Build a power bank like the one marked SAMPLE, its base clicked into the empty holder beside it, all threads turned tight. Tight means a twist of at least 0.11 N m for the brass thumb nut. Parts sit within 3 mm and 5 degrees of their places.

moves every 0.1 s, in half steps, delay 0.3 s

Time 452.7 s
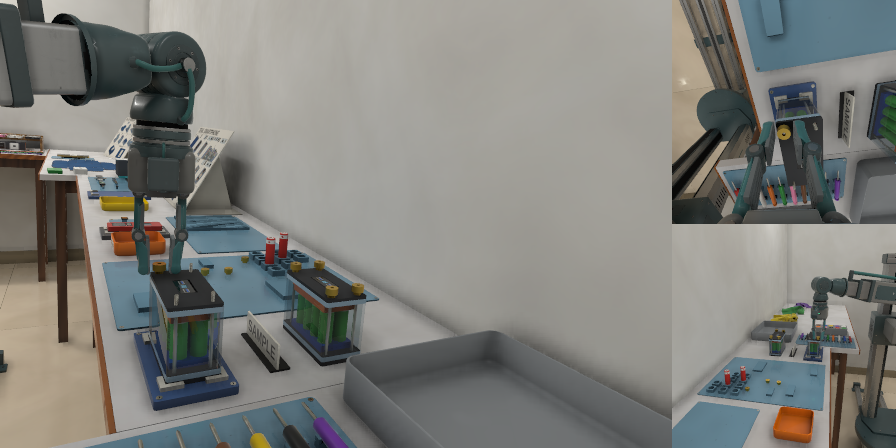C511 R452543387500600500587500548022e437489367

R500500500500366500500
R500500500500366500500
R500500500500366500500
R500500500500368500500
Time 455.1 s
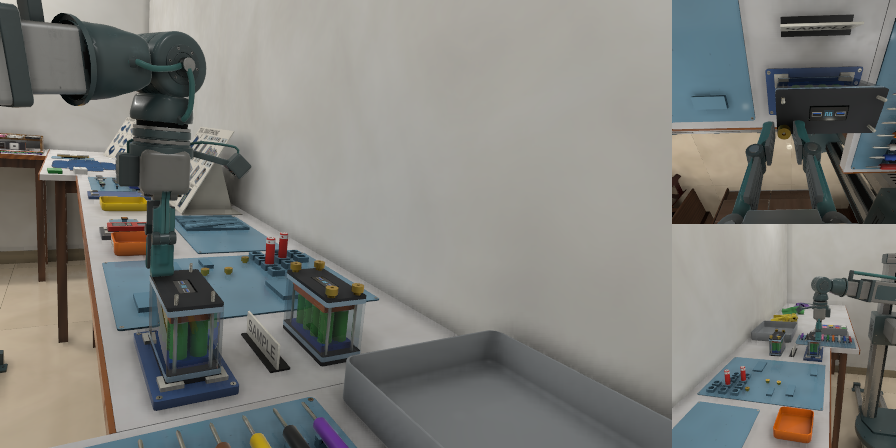C511 R452543387500600500556500417022e437489367

R500500500500500500500
hold
R500500500500500500489
hold
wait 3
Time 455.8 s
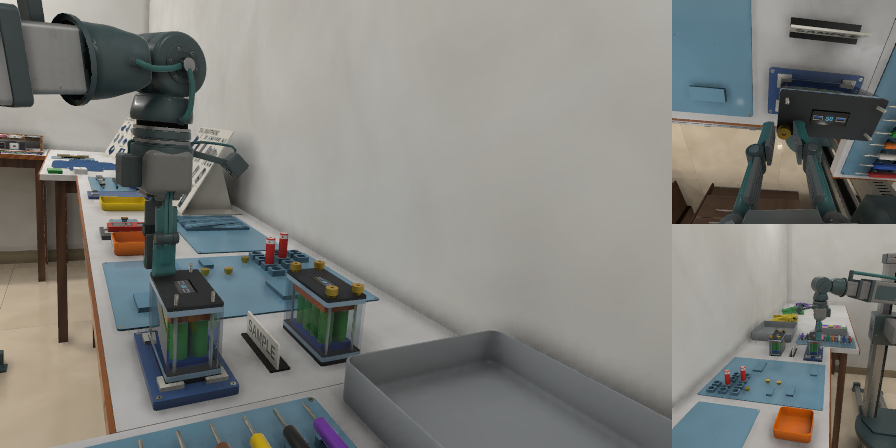C511 R452543387500600500561500421022e437489367

hold
R500500500500524500495
R500500500500566500500
R500500500500606500500
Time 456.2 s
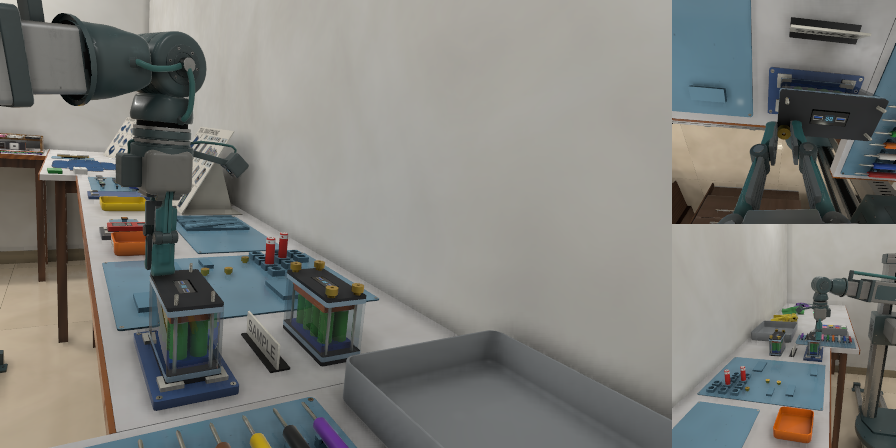C511 R452543387500600500561500420015e437489367

R500500500500626500500
R500500500500632500500
R500500500500632500500
R500500500500634500500
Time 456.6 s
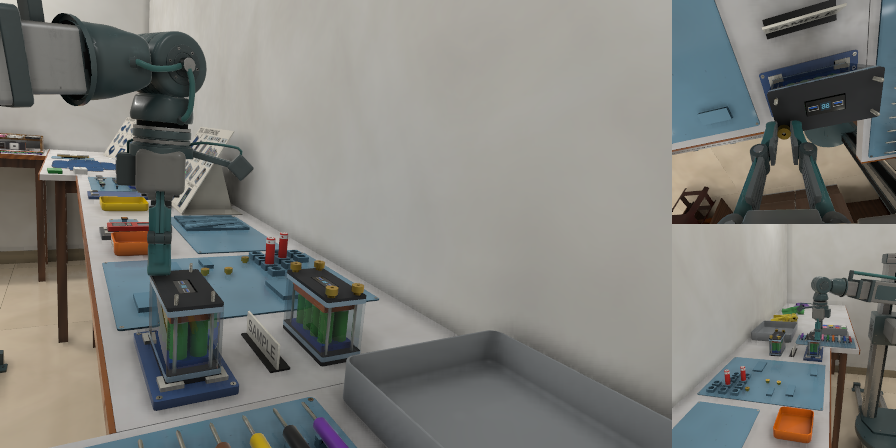C511 R452543387500600500523500403015e437489367

R500500500500634500500
R500500500500634500500
R500500500500632500500
R500500500500632500500
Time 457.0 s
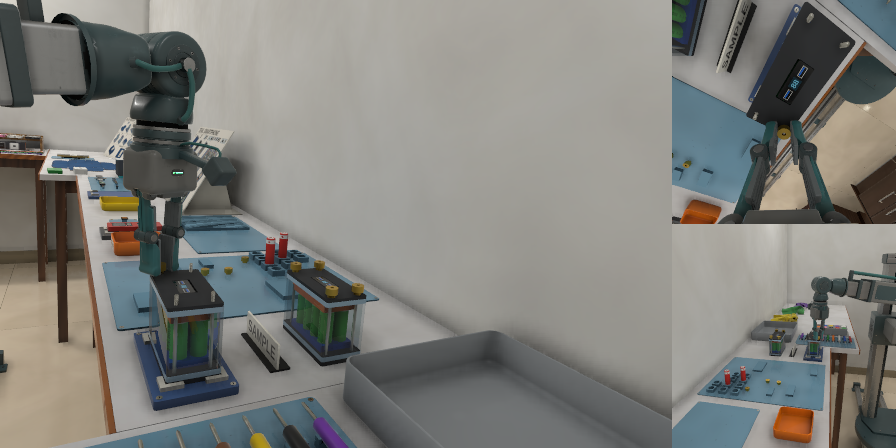C511 R452543387500600500445500416015e437489367

R500500500500634500500
R500500500500634500500
R500500500500634500500
R500498500500634500500
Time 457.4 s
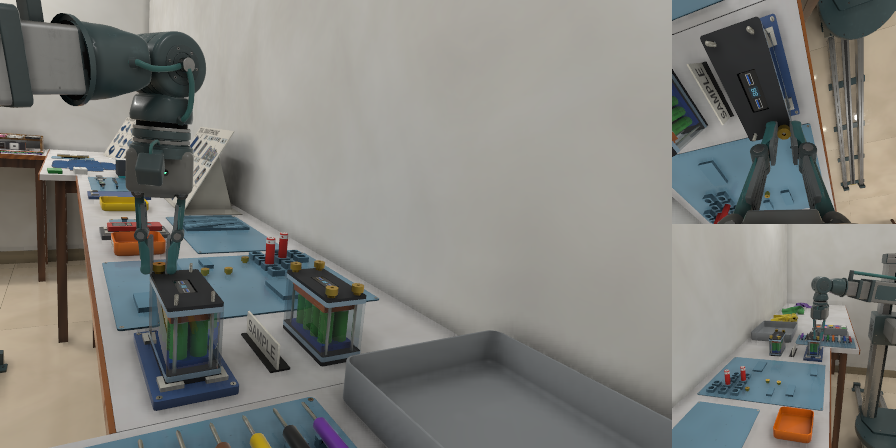C511 R452543387500600500402500482014e437489367

R500498500500634500500
R500498500500634500500
R500498500500632500500
R500498500500632500500
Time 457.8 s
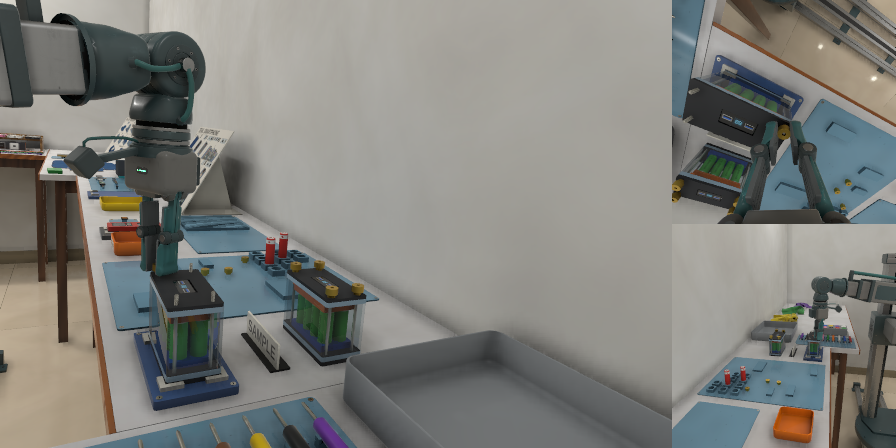C511 R452543387500600500420500559014e437489367

R500498500500634500500
R500498500500634500500
R500498500500634500500
R500498500500634500500
